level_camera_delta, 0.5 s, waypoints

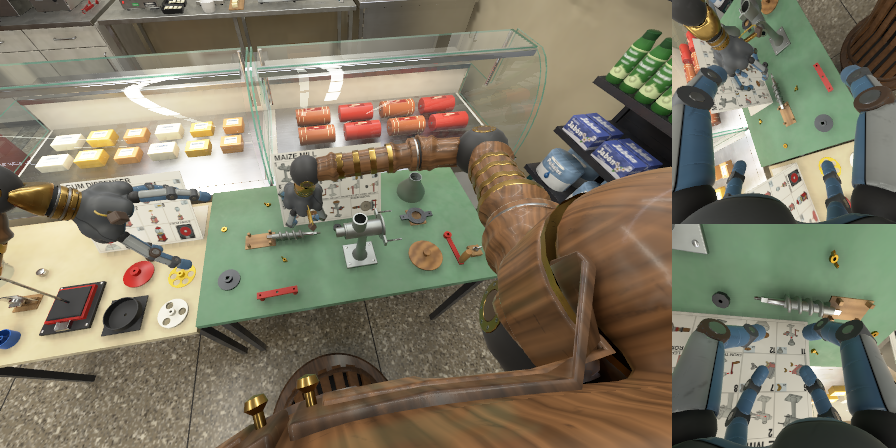R -121 733 561, -16 95 28, -86 -27 42, 78, tips 0 -49 179, 49 0 179, 0 49 179, -49 0 179. L -380 511 347, 55 78 30, 40 7 -91, 195, tips 0 110 179, 110 0 179, 0 -110 179, -110 0 179. Base. Camera 900, 0 83 56, 100 0 0

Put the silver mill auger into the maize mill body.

R458545488501409480501t500500500i500500500m500500500r500500500 L500500500 B500500500
